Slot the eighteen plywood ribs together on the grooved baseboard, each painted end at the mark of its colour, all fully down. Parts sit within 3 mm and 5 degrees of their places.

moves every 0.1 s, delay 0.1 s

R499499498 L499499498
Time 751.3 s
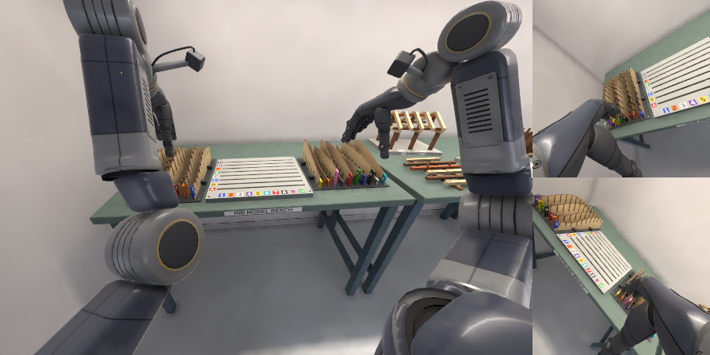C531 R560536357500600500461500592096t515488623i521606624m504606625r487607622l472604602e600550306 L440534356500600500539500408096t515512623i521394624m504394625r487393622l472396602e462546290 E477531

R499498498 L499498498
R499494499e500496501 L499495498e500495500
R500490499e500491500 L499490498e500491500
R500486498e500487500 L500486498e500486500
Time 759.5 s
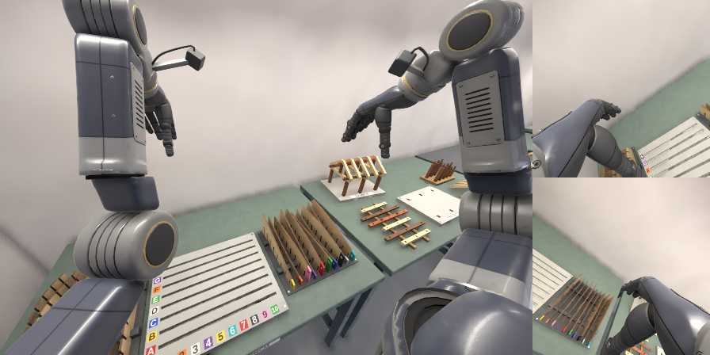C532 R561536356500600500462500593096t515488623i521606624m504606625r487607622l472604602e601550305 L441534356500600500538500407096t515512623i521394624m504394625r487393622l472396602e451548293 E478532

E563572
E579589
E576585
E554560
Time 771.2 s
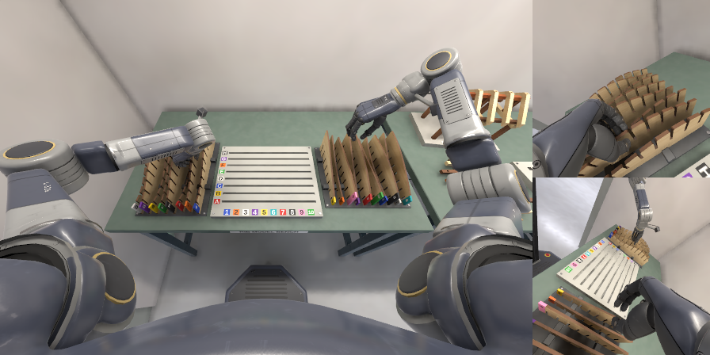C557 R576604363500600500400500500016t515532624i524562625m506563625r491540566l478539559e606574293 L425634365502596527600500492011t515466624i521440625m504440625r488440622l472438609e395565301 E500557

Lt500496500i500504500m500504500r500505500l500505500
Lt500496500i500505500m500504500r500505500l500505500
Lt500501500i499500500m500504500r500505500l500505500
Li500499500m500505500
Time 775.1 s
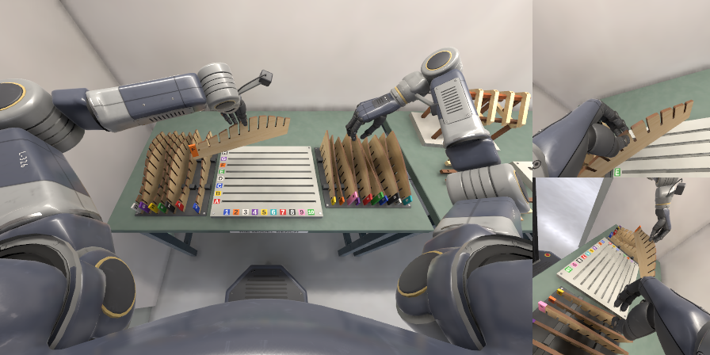C557 R576604363500600500400500500016t515532624i524562625m506563625r491540566l478539559e606574293 L482595372520597511528505404001t515461624i521445626m505446625r487448621l472449609e405544309 E500557

L531499503500519500500
L532499502500519500500
L530504502500519500500
L523522502500515500500e511516507
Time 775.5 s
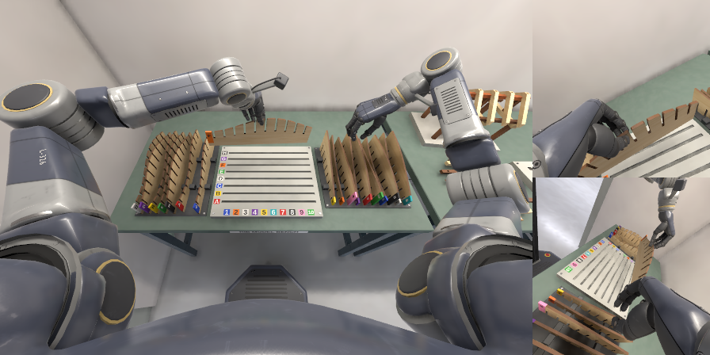C557 R576604363500600500400500500016t515532624i524562625m506563625r491540566l478539559e606574293 L496595373522598504499504400001t515461624i522445626m505446625r488447622l472449609e410546313 E500557

L515540501500509500500e510521506
Re499499502 L506550499500504500500e506527503
L501550498e504529501
L499541498r500503498e503523500
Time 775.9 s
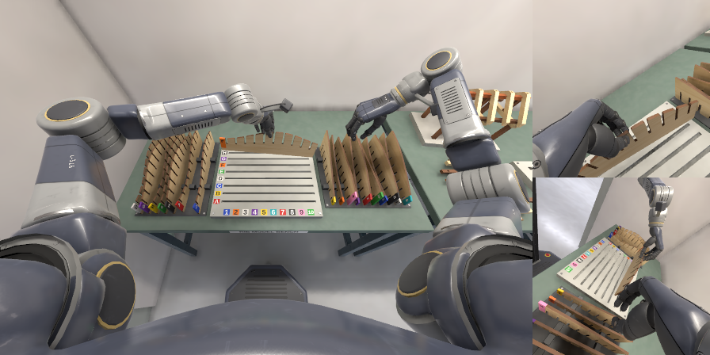C558 R576604363500600500400500500016t515532624i524562625m506563625r491540566l478539559e606574293 L502613373522598501487503401001t515461624i522445626m505446625r488447622l472449609e414555315 E500557

L499529498e503516500
L499515498
hold
L499499499
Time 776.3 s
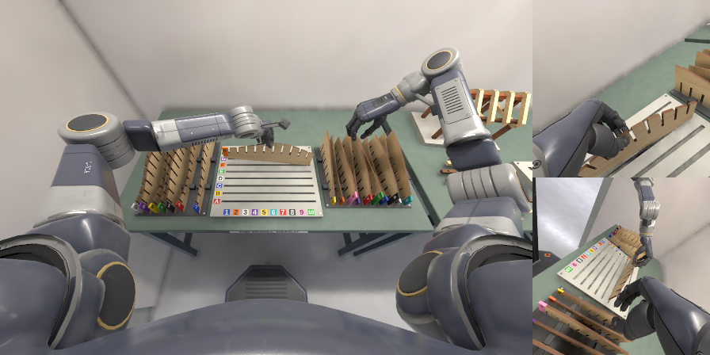C557 R576603363500600500400500500016t515532624i524562625m506563625r491540566l478539559e606574293 L502624373522598501487504401001t515461624i522445626m505446625r488447621l472449609e415562315 E500557

hold
hold
hold
hold
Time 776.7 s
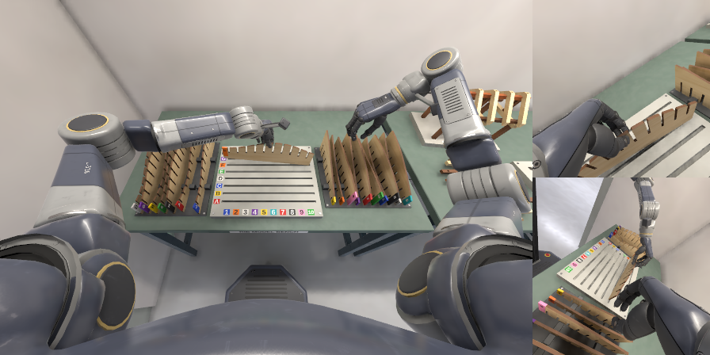C557 R576603363500600500400500500016t515532624i524562625m506563625r491540566l478539559e606574293 L502624373522598501487504401001t515461624i522445626m505446625r488447621l472449609e415562315 E500557

hold
L498499499
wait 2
Lr500502500
hold
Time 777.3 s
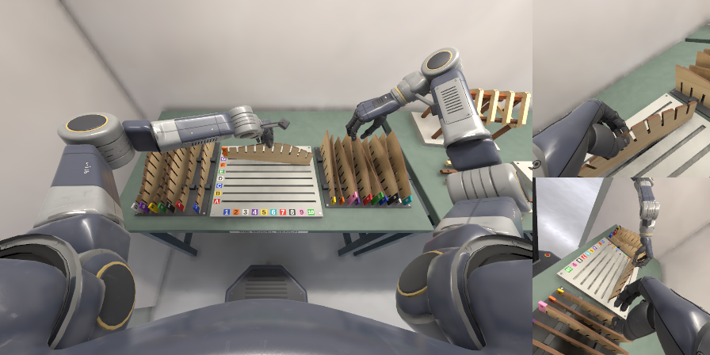C557 R576603363500600500400500500016t515532624i524562625m506563625r491540566l478539559e606574293 L502624374522598501487504401001t515461624i522445626m505446625r488447621l472449609e415562315 E500557

hold
L500501498499499500500r501504499
L500503497499498500500
L500507497499498500500
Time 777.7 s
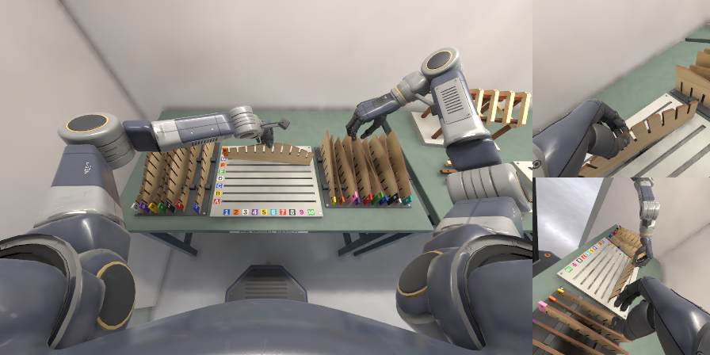C557 R576603363500600500400500500016t515532624i524562625m506563625r491540566l478539559e606574293 L502624373522598500488503401001t515461624i522445626m505446625r487447622l472449609e415562315 E500557

L500509498
L500506499500499499500
L499502499501498499500
L498501499501497500500m500503499
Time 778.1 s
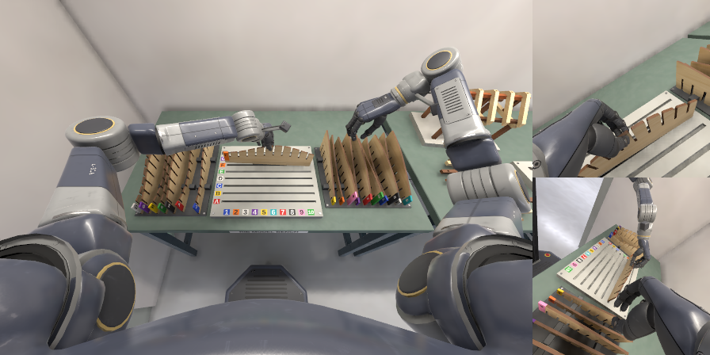C557 R576603363500600500400500500016t515532624i524562625m506563625r491540566l478539559e606574293 L502628373522598500490502401001t515461624i522445626m505446625r488448622l472449609e416564315 E500557

L498501499500497500500
L499500499500497500500
L500500499500497500500
L500501499500500500500
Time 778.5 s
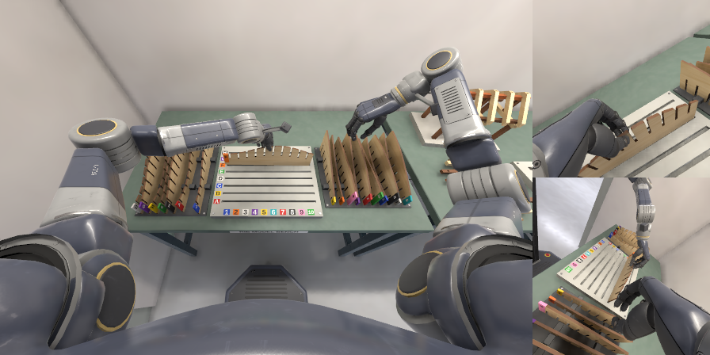C557 R576603363500600500400500500016t515532624i524562625m506563625r491540566l478539559e606574293 L502628373522598501494503400001t515461624i522445626m504446625r488447622l472449609e417565315 E500557

L499500499500502500500
L498500499500502500500
Li498514494m500504498r500505498
hold
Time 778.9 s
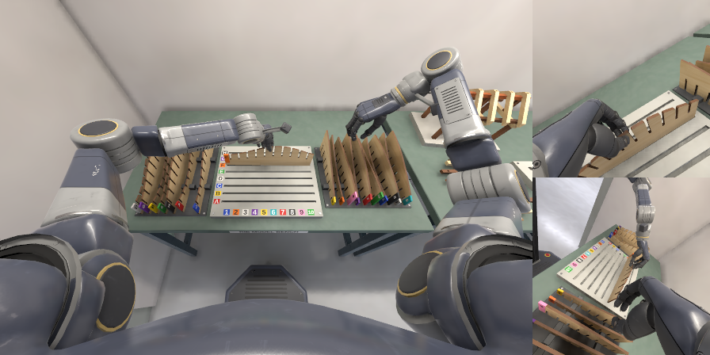C557 R576604363500600500400500500016t515532624i524562625m506563625r491540566l478539559e606574293 L502629373522598501493502400001t515461624i522445626m504446625r488447622l472449609e417566315 E500557

hold
hold
L499500498503501500500
L500501497504501501500
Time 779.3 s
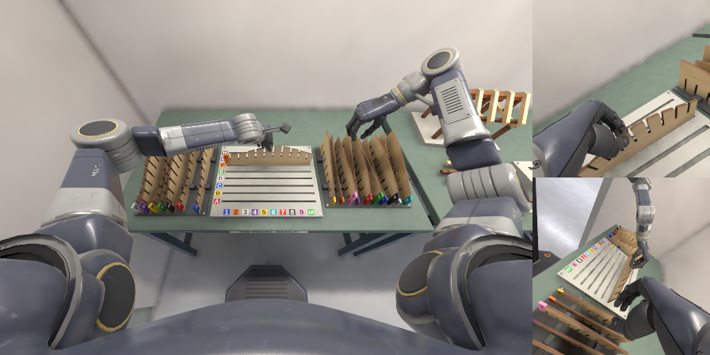C557 R576603363500600500400500500016t515532624i524562625m506563625r491540566l478539559e606574293 L502629373522598501493502400001t514461624i519445625m504446625r487448622l472449609e417566315 E500557

L502502497503501501500
L504503497
L502505498500500499500e502503500
L498507499500500497500e498504498
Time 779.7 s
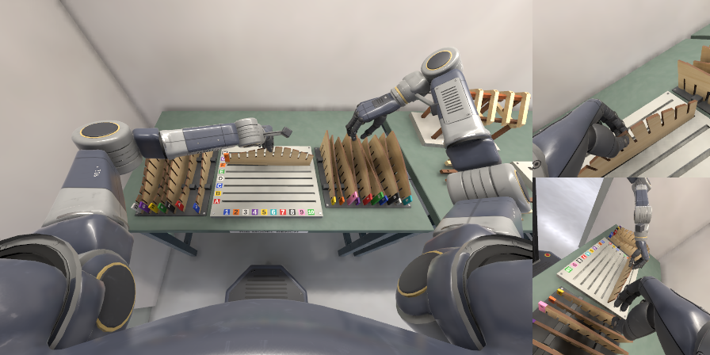C557 R576603363500600500400500500016t515532624i524562625m506563625r491540566l478539559e606574294 L503630373521598505491507401001t514461624i519445625m504446625r487448622l472449609e417567315 E500557

L496509499500500496500e494507496
L495510498500500496500e495509496
L497507498
Lt502481493m500503499r501505498
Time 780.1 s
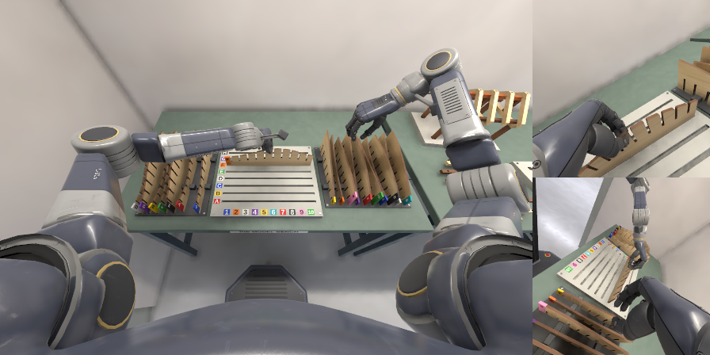C557 R576604363500600500400500500016t515532624i524562625m506563625r491540566l478539559e606574294 L502633373526597505491507401001t514461624i519445625m504446625r487448622l472449609e415569314 E500557

L498502499
L498501499
L498500499
hold
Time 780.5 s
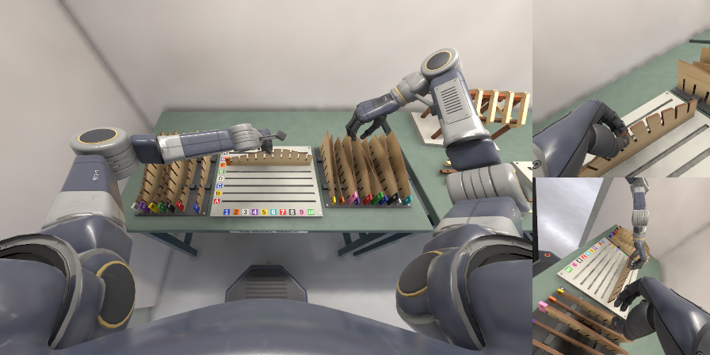C557 R576604363500600500400500500016t515532624i524562625m506563625r491540566l478539559e606574294 L502633373526596505491507401001t514462624i519446625m504446625r487448622l472449609e414569314 E500557

hold
L498501499t501486495i501510496m500502499r501504498
Lt500495499i500504499m500501500r500501499
Lt500501500i500499500m500499500r500499500l500499500
Lt500502500i499498500m500498500r500498500l500497500
Lt500503500i499497500m500496500r500496500l500496500
